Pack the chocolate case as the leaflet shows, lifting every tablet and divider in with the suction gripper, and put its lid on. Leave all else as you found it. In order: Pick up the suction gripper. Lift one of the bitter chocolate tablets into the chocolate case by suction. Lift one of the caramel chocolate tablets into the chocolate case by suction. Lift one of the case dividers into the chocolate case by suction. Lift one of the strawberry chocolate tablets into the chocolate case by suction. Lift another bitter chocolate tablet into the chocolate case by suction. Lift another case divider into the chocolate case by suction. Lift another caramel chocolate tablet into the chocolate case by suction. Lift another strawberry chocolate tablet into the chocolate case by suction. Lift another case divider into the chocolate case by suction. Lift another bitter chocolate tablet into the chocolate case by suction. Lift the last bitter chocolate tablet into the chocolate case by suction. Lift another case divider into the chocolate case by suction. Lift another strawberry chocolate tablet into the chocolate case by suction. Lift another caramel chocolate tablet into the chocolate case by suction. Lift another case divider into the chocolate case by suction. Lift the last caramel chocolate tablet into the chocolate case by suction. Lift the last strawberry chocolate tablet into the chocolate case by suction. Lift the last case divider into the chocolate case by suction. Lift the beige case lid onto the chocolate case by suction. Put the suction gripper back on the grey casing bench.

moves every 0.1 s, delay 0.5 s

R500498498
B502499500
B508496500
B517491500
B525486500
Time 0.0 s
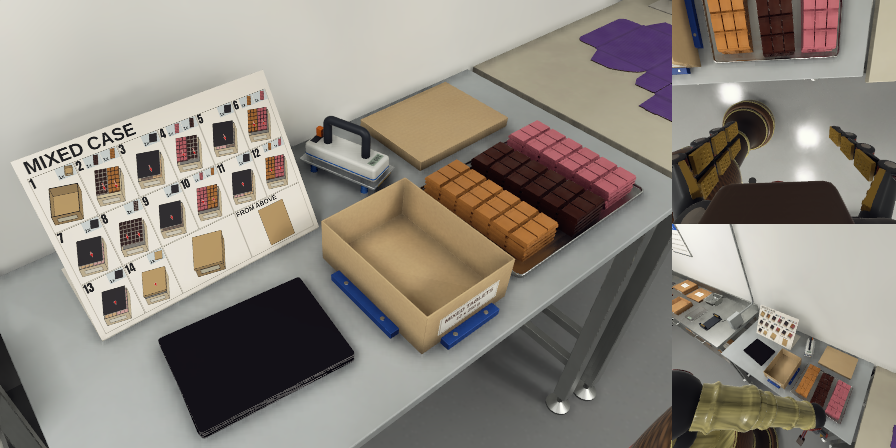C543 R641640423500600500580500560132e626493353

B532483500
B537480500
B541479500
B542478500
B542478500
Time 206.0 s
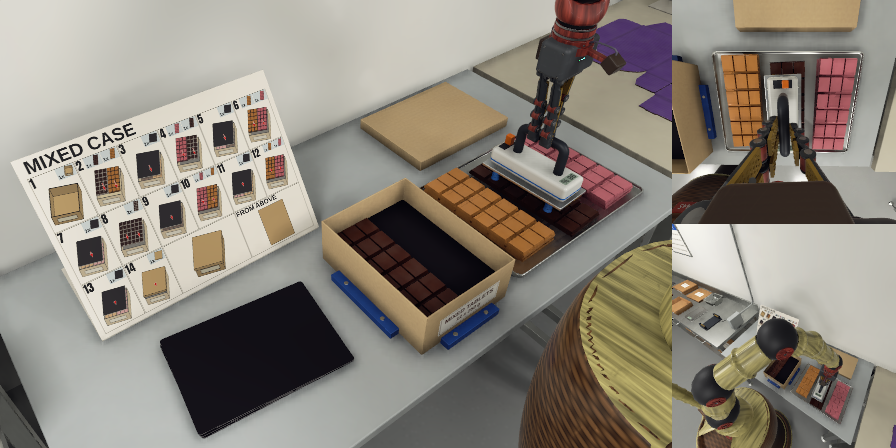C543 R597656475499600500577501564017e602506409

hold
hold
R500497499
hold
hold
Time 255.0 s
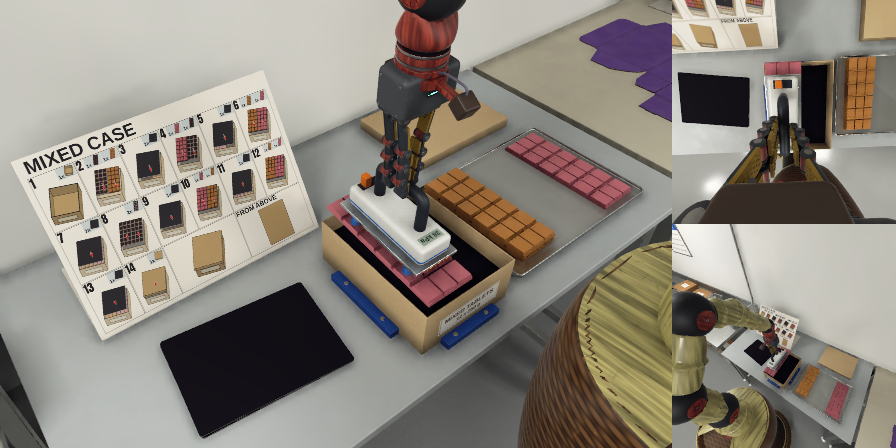C543 R525631414496600506580500560017e581485363

R502496500
R503496501
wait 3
R502501500
R502505500
R502507499499500500500
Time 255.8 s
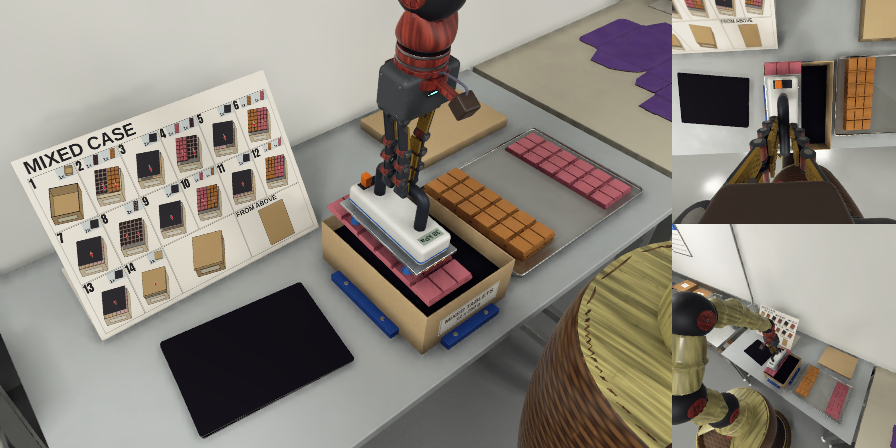C543 R525631415496600506580500560017e581485363

R501506498
R501504495
R501503493
R501504496499500499500
R500508501497500498500
R499514504496500497500
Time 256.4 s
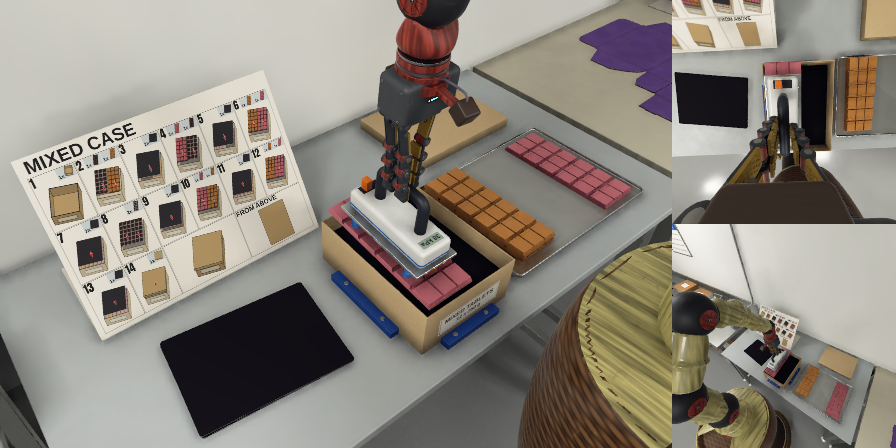C543 R525634414496600505580500560017e579487365

R499516504496500497500
R500513504497500498500
R501507503
R502502501
hold
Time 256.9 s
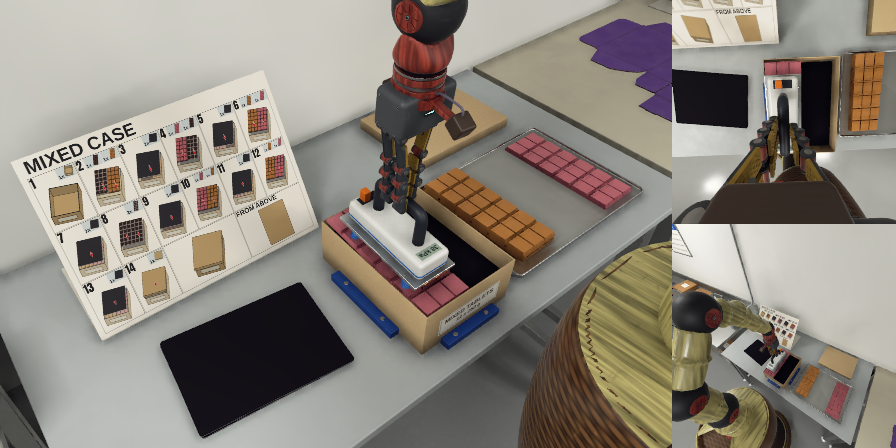C543 R524639414497600503580500560017e575489369

hold
hold
R501497500
hold
hold
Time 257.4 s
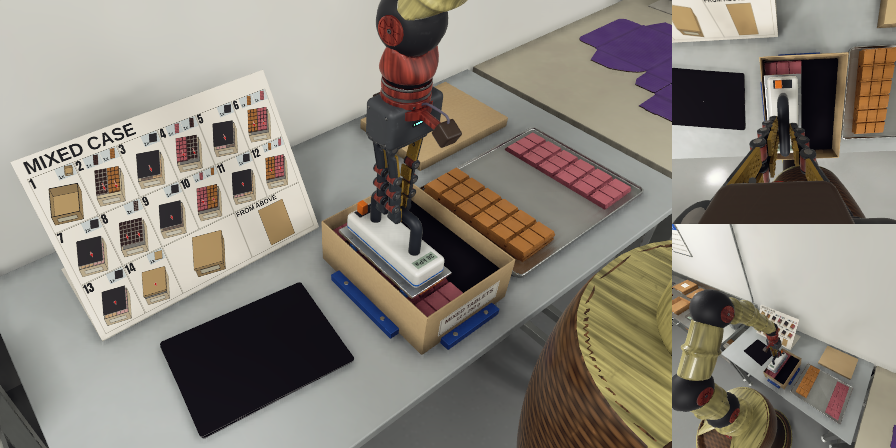C543 R523645415499600500580501560017e571492373

hold
R502496500
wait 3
R501496500500500500515
R501499499
hold
hold
R502498500
hold
hold
R496503508
